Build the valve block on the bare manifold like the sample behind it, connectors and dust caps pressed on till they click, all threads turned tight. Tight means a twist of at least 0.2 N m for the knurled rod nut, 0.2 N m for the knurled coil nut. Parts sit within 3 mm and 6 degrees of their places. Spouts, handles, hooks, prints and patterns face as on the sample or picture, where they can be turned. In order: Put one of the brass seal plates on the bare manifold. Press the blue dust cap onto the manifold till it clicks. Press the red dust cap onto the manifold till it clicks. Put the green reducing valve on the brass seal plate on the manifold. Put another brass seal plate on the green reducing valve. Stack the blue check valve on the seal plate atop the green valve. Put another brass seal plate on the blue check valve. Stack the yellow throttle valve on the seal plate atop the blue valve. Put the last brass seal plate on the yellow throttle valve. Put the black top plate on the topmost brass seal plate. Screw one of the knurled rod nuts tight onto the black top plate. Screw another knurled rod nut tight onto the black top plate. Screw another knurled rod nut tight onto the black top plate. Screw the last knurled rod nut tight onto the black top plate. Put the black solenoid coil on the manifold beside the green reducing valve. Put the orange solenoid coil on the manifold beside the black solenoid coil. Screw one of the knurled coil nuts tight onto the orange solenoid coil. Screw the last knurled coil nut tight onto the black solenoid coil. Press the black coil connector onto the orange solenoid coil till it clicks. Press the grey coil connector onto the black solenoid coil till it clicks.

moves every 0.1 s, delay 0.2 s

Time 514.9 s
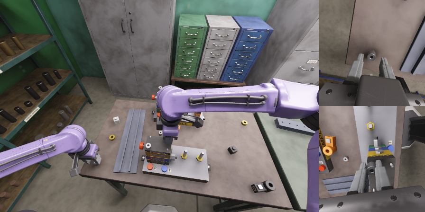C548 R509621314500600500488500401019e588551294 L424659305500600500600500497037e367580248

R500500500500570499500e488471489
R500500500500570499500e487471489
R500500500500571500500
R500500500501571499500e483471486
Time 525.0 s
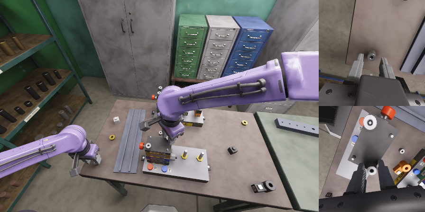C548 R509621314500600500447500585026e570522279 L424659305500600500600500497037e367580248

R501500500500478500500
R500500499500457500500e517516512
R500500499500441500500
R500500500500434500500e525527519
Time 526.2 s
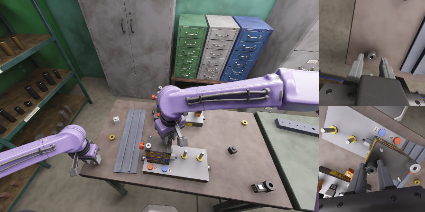C548 R509621314500600499419500442026e584539290 L424659305500600500600500497037e367580248

R501500500500430500500
R500500500499430500500e509531509
R500500500500430500500
R500500500500431500500e506529507
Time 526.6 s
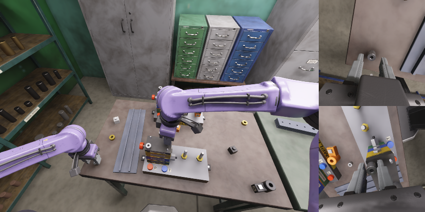C548 R509621314501600500483500401026e588548293 L424659305500600500600500497037e367580248

R500501500500431500500
R500500500500430500500e505529505
R500500500499430500500
R500500500499430500500e503528504
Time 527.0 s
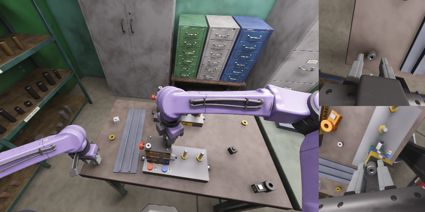C548 R509621314501600500557500418026e590558295 L424659305500600500600500497037e367580248

R500500500500430500500
R500500500500430501500e500529503
R500500500500430500500
R500500500500431500500e497531502
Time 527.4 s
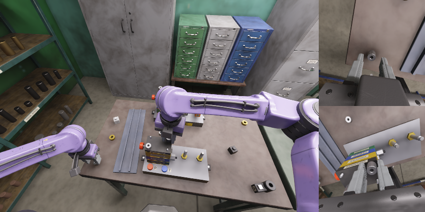C548 R509621314501600500599499483026e591566297 L424659305500600500600500497037e367580248

R500500500500431500500
R500501500500431500500
R500500500500430500500e496529500
R500500500499430500500
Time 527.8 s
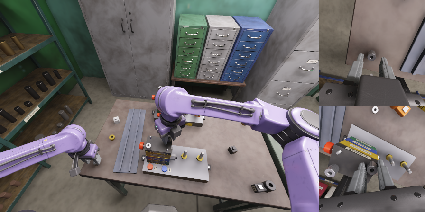C548 R509621314501600500582500557026e590575298 L424659305500600500600500497037e367580248

R500500500499430500500
R500500500499430500500e493529498
R500500500500430500500
R500500500500430501500
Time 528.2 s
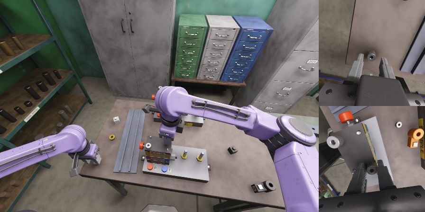C548 R509621314501600500518500598026e589584298 L424659305500600500600500497037e367580248

R501501500500431500500e490530496
R500501500500434500500e484538494
R500501500500452500500
hold
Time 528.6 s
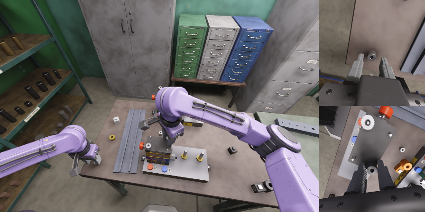C548 R509621314500600500443500582026e586594297 L424659305500600500600500497037e367580248

hold
R500499500500497500474
hold
hold
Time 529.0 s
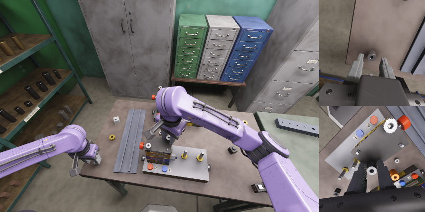C548 R509621314500600500420500560026e583601295 L424659305500600500600500497037e367580248

hold
R500500500500504500500
R500500500500523500500
R501500500500544500500e506488502
R501500500500561499500
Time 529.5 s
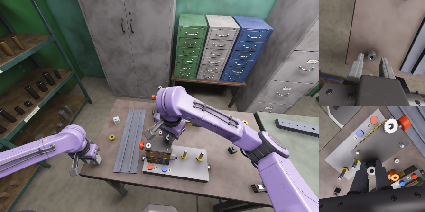C548 R509621314500600500420500560019e582601295 L424659305500600500600500497037e367580248

R501500500500569499500e510477504
R501500500500572499500
R501500500500573499500
R501500500500573499500e509469504
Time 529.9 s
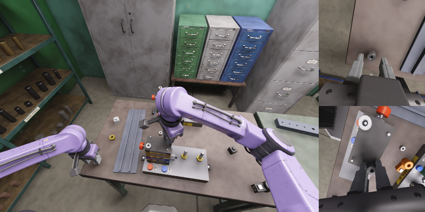C548 R509622314500600500464500593019e585597296 L424659305500600500600500497037e367580248

R501500500500573499500
R501500500500573499500e507472502
R501500500500573499500
R500500500500572499500e505470501
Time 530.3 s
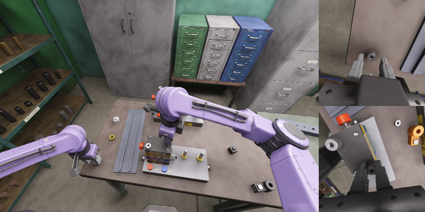C548 R509622314500600500543500590019e588588297 L424659305500600500600500497037e367580248

R500500500500572499500
R500500500500572499500e502471500
R500500500500572499500
R500500500500573499500e502472498
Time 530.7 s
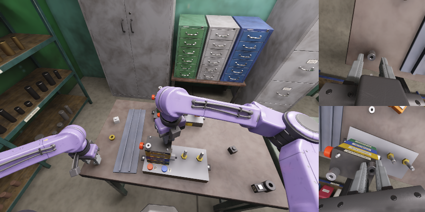C548 R508621314500600500595500531019e590578298 L424659305500600500600500497037e367580248

R500500500500573499500
R500500500500572499500e500472497
R500500500500572499500
R500500500500572499500e498473496
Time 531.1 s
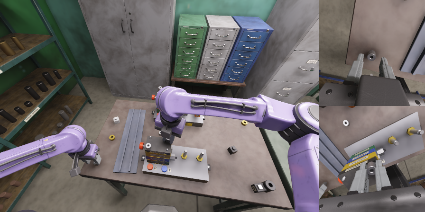C548 R508621314500600500588500452019e591569297 L424659305500600500600500497037e367580248

R501500500500573500500
R501499500500573500500e496472494
R501499500500573500500e494472494
R500499500500573500500
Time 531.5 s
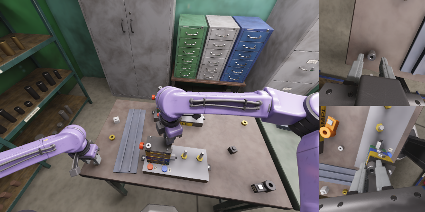C548 R509622314500600500527500404020e590559296 L424659305500600500600500497037e367580248

R500499500500573500500e492472493
R500499500501573500500
R500499500500571500500e491472491
R500499500500557500500
